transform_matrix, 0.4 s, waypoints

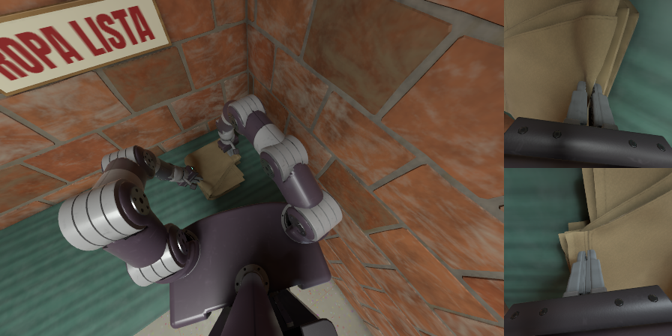R 516 -19 875, 1 1 -100, -46 89 0, 2. L 422 170 836, 18 -37 -91, -39 83 -41, 10. Base. Camera 5 -15 1653, 45 -11 -89, -24 -97 0
right matrix: -0.886 -0.464 0.011 0.516 -0.464 0.886 0.005 -0.019 -0.012 -0.001 -1.000 0.875; gripper: 0.002
left matrix: -0.903 -0.389 0.183 0.422 -0.430 0.826 -0.365 0.170 -0.009 -0.408 -0.913 0.836; gripper: 0.010
base: 0.000 0.000 0.000

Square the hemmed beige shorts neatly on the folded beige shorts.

right gripper: 0.006
left matrix: -0.903 -0.390 0.181 0.419 -0.430 0.828 -0.361 0.176 -0.009 -0.404 -0.915 0.834; gripper: 0.007
